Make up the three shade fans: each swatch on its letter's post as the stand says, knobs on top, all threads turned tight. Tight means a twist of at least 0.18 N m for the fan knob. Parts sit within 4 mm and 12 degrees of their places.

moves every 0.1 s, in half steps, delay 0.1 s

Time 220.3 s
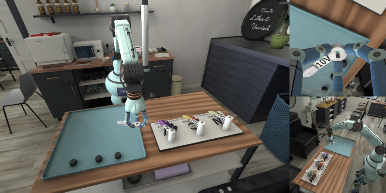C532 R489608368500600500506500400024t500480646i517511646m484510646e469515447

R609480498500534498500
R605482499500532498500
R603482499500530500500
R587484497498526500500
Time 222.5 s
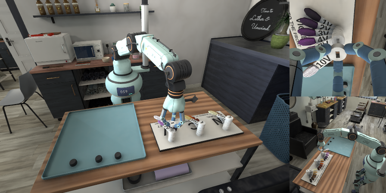C532 R527608367500600500467500406024t500479646i518510646m484510646e489534444

R500516500
R500512500
R500512500
R500514500
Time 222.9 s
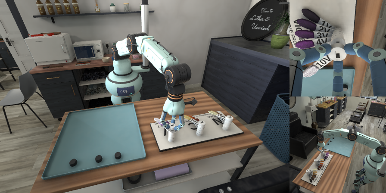C532 R527611367500600500467500406024t500480646i518510646m484510646e489535444

R500516500
R500516500
R500516500
R500514500
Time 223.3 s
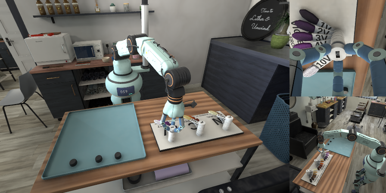C532 R527615367500600500467500406024t500480646i518510646m484510646e489536444

R498508500
Rt500519491i476485485m524487485
Rt500520490i474484483m526486483
Rt500521489i473483482m527485482
Rt500516492i479487487m521488487
Rt500506498i492495497m508496497
R500500500t500499500i501500500m499501500
Rt500497500i502502500m497502500
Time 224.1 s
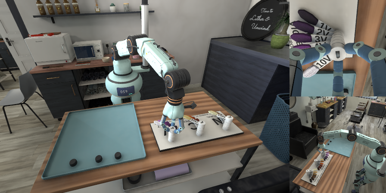C532 R527616367500600500467500406025t500479646i519510646m484510646e489537443

R498498500t500495500i504502500m496502500
R494482497500498500500t500493500i506503500m492504500
R487468495500494500500t500495500i505503500
R469466491500482500500m495502500
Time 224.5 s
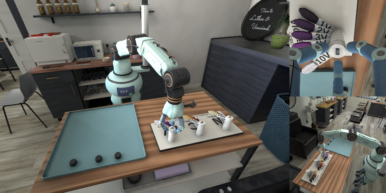C532 R526613366500600500468500405038t500472646i524513646m478514646e489536444

R451478487500466500500i501501500
R438492481498450500500
R428506478498440502500t500500501
R418514475500432502500
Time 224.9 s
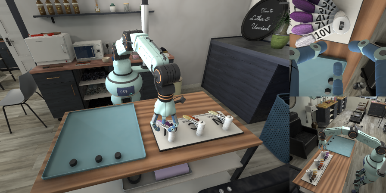C532 R515610363500600499497499400042t500471646i526515646m475515646e483531443

R414520475500426502500
R412522474498424502500
R412520474498424502500
R414518475500426502500
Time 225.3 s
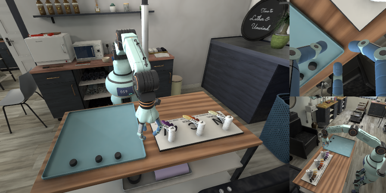C532 R496614358500600498549498413042t500471647i526515646m475515646e474530441

R412522474500424504500
R416520475498426504500
R414520475498424502500
R414520475500424502500
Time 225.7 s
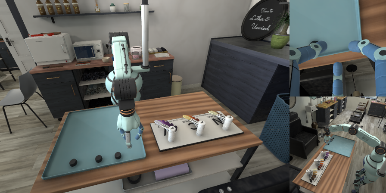C532 R477618352500600497588499453042t500471647i526515646m475515646e465532438

R414520475500426504500
R412520472498424504500
R412520472498426504500
R418520475500430504500
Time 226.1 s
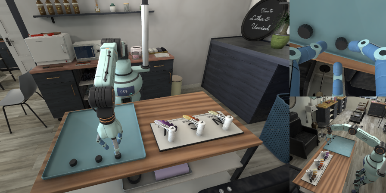C532 R458622347500600496600500508042t500471647i526515646m475515646e456538434

R430516480500438504500
R443514484498450502500
R457510485498462502500
R477506491500480502500
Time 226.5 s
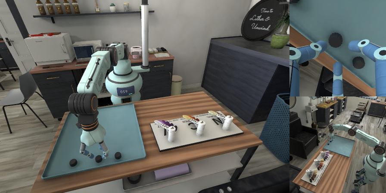C532 R443626343500600496588502548042t500471647i526515646m475515646e448548432

hold
hold
R500500500500500500500
R500500500
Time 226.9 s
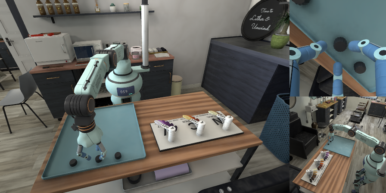C532 R442626343499600496585503553042t500471647i526515646m475515646e446552431

R500502500
R504514502
R506528505
R504532504
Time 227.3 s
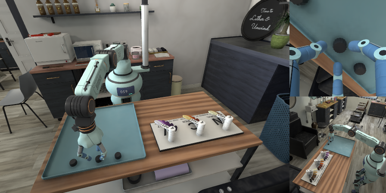C532 R442628343500600496585502553042t500471647i526515646m475515646e446552431

R502526502
R500520500
R500512500
R500506500
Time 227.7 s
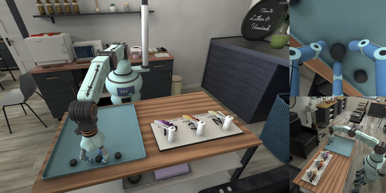C532 R442634343500600496585502553042t500471647i526515646m475515646e447553431

hold
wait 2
Rt500506500i497498501m503498501
hold
Rt500506499i496498500m504498500
